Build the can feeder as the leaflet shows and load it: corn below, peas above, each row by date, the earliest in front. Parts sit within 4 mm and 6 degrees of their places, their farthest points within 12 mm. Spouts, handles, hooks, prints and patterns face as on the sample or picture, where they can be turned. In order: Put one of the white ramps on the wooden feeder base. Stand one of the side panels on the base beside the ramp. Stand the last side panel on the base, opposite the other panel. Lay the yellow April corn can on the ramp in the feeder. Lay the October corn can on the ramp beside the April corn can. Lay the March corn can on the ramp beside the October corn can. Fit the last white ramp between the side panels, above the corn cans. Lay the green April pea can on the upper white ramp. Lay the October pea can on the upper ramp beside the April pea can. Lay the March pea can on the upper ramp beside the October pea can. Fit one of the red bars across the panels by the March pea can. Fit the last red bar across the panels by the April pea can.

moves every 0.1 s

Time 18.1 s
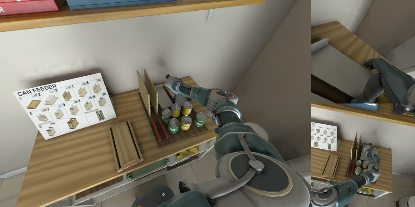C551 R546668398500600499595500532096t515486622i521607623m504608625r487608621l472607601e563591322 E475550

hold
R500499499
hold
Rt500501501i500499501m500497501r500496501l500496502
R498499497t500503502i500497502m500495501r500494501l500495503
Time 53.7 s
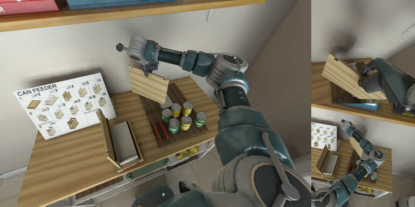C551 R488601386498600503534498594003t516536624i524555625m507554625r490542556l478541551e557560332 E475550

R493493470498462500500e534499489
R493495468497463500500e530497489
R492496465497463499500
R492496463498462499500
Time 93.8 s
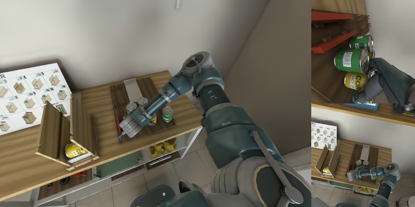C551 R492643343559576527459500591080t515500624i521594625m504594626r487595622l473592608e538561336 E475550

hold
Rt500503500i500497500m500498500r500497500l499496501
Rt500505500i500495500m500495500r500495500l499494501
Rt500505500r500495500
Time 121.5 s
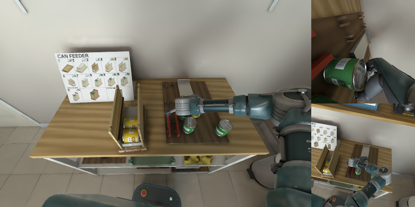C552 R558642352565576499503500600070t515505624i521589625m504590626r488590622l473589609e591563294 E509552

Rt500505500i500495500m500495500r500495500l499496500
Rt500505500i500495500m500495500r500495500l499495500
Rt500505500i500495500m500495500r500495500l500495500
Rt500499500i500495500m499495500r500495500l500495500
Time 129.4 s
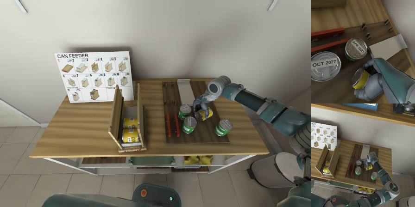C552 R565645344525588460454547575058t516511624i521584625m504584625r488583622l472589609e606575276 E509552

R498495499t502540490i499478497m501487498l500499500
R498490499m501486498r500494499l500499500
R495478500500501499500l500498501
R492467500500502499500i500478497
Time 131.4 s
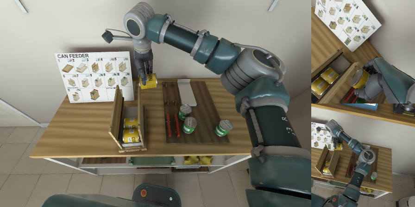C552 R486586350514590459482543588057t515512624i521584625m504584626r487583621l473587610e554546310 E509552

R445500508498507501500e446480501
R454504509497507502500e451485498
R468506508497506502500e461495498
R481505505497504502500e475501498
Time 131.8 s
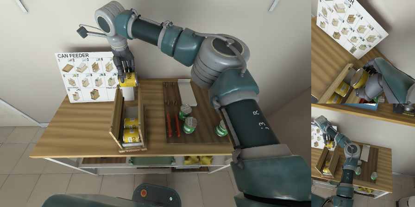C552 R463586354507588454491547588057t515512624i521584625m504584626r487583621l473587610e533540310 E509552

R492502502e488503499
hold
hold
hold
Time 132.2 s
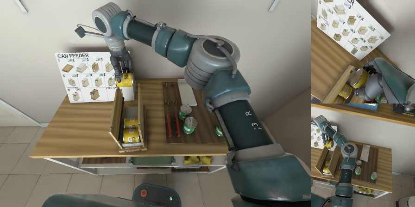C552 R460587355505588453492548588057t515512624i521584625m504584626r487583621l473587610e530541310 E509552

hold
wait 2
R501500498
hold
hold
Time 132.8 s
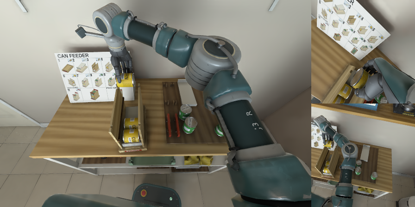C552 R461587355505588453492548588057t515512624i521584625m504584626r487583621l473587610e531541310 E509552

hold
R500503499500499499500
R501509499500498499500
R501519499501497499500
R501528501501497499500
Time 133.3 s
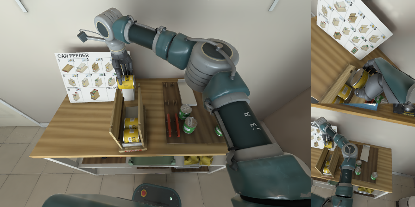C552 R461592355508588453490547587057t515512624i521584625m504584626r487583621l473587610e531543311 E509552

R500535501
R499540501
R500540501e498518501
R500537500e497517501
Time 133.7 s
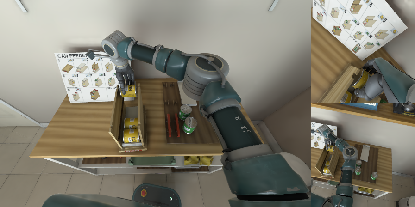C552 R461608356509588453489548587057t515512624i521584625m504584626r487583621l473587610e531552311 E509552

R500534499
R500533499e498527499
R501532499e498529498
R500531498t500539490m500486497r502494500e497521498
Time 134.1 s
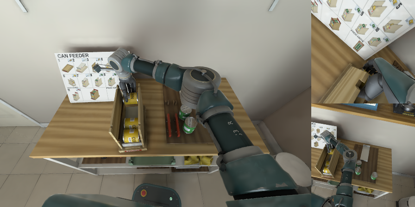C552 R461621356509588453489547587057t515512624i521584625m504584626r487583621l473587610e530562311 E509552

R500527498501500499500e495516498
R500522498e496517497
R500517498e497516497
R500512498e498514497
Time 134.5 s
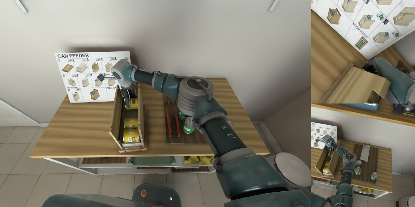C552 R461633356509588454489547588057t514512624i521584625m504584625r488583622l473587610e529569310 E509552

R500507498e499508498
R500505498
hold
hold
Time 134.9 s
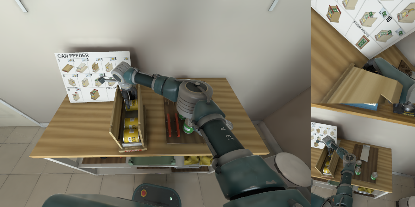C552 R461635356509588454489547588057t514511624i521583625m504584625r488583622l473587610e529571310 E509552

R501501499t500521497i500489499m500493499r500497500
Rt500501500i500500501m500499500r500500501l500501500
Rt500499500i500501500m500501500r500501500
Rt500499500i500502500m500502500r500502500l500502499
Rt500499500i500502500m500503500r500503499l500502499
Rt500499500i500503500m500503500r500503500l500503499
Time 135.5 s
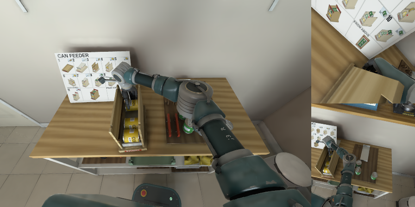C552 R461636355509588454489547588063t515508624i521586626m503586625r488585622l473589609e529571310 E509552

Rt500492500i500507500m500507500r500508500l500508497
Ri500505500m500505500r500505500
Rt500497500i500501500m500501500r499502500l500504499
Rt500501500l500499500
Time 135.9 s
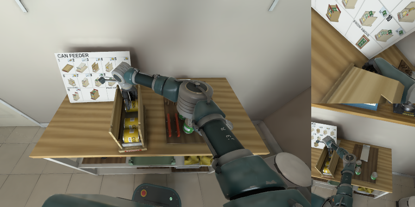C552 R461636355509588454489547588076t515501624i521591626m503591625r488591622l473596606e529571310 E509552

Rt500503500l500497501
Rt500503500l500498501
Rt500503500l499500500
Rt500503500
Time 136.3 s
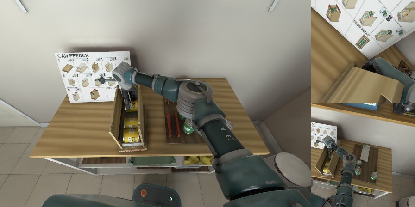C552 R461636355509588454489547588072t515503624i521590626m503590626r487591622l473592608e529571310 E509552

R500500497
R500500495t500503500
R501500491
R501500487
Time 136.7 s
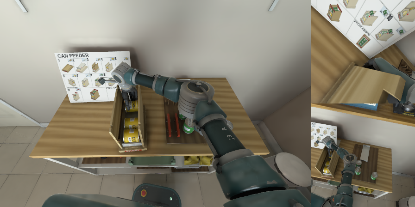C552 R461636354509588454489547588071t515504624i521590626m503590626r487591622l472592608e531571310 E509552

R501500483t501500500
R501500482t500499500
R501500483
R501501485t500499500
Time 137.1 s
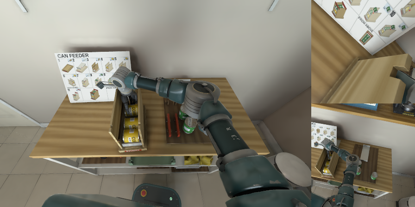C552 R461636347509588454489547588070t515505624i521590626m503590626r487591622l472592608e535572310 E509552

R501501488
R500500492
R500499495
R500500496
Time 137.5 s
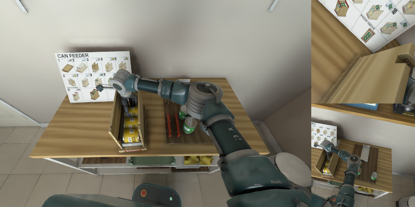C552 R462636344509588454489547588071t515504624i521590626m503590626r487591622l472592608e537573310 E509552

hold
Ri500499500
hold
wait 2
R500500498
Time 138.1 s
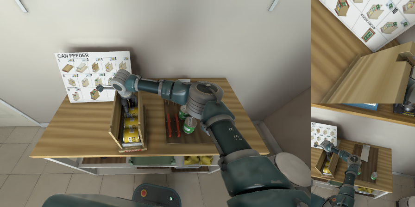C552 R462636343509588454489547588070t515504624i521589626m503590626r487591622l472592608e537573310 E509552

R500499498
R501498499
R500496500
R500495499
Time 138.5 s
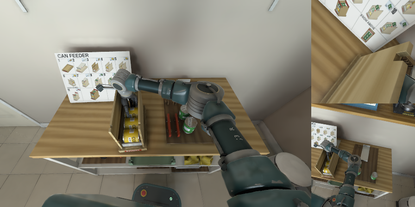C552 R462636343509588454489547588070t515504624i521589626m503590626r487591622l472592608e538572310 E509552

R499493500
R500489501
R500480502e498487503
R500471503e500482503
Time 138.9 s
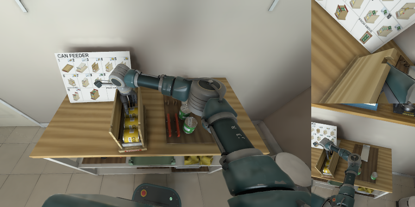C552 R462629344509588454489547588070t515504624i521589626m503590626r487591622l472592608e538569311 E509552

R499460502e500478503
R499452500
R500445499
R501442497
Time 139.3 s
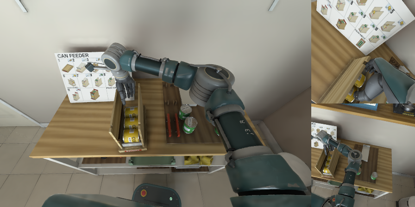C552 R462611344509588454489547588070t515504624i521589626m503590626r487591622l472592608e538559312 E509552

R503443497500503501500
R508448499501506501500e508453498
R518460504502511501500e517452496
R529473509504516501500e527471495
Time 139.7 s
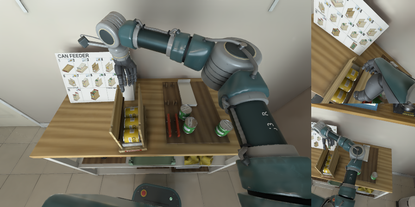C552 R467589346502590456500544590070t515504624i521589626m503590626r487591622l472592608e543542311 E509552

R541491514505520501500e535491496
R550503519506522500500e539498495
R554513520507522499500e540504494
R554520519507522498500e537507493
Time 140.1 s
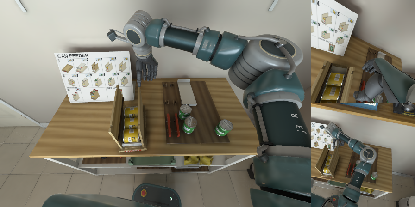C552 R488591354490594466528535589070t515504624i521589626m503590626r487591622l472592608e558540308 E509552

R553526517507522497500
R552528516507521496500
R551530516506522495500
R551530516506523494500
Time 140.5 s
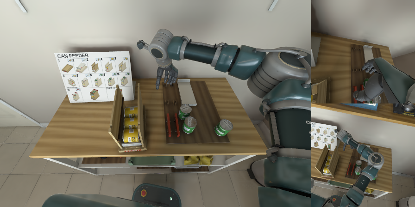C552 R508601361486597478554526580070t515504624i521589626m503590626r487591622l472592608e571544305 E509552

R550532514505523494500e515511495
R550532514505524494500
R549533513505525493500
R548535512504526493500
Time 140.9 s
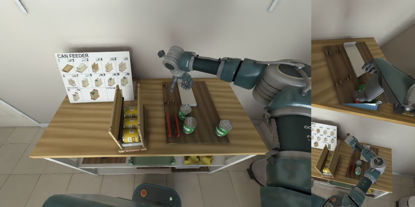C552 R530616368489599490581515557070t515504624i521589626m503590626r487591622l472592608e577550303 E509552

R545538511504528493500
R542540509503528492500e490521504
R535540507502526493500
R526536505502523494500
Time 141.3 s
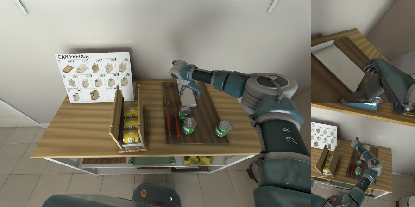C552 R550636373497600498599503516070t515504624i521589626m503590626r487591622l472592608e574561304 E509552

R516528502502517495500
R509517501501511496500
R503507499501505498500
hold
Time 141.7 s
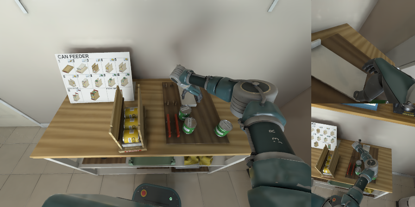C552 R554642374501600500600499502070t515504624i521589626m503590626r487591622l472592608e569567305 E509552

R499499499500500500500
hold
hold
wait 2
R498499499
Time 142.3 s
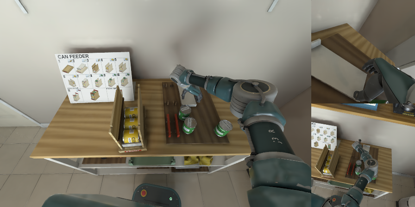C552 R554642374501600500600499502070t515504624i521589626m503590626r487591622l472592608e569567306 E509552

hold
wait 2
R499499499t500494500i500506500m501505500r500505499l500504498
Rt500489500i500511500m501511500r500511499l500509496
Rt500485499i500515499m500515500r500512500l500511495
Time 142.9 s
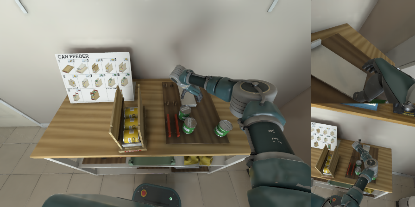C552 R554642374501600500600499502082t515499624i521596626m504595626r487596622l472596606e569567306 E509552

Rt500487498i500512498m500513499r500510499l500510495
Rt500493498r500508499
hold
R499501499
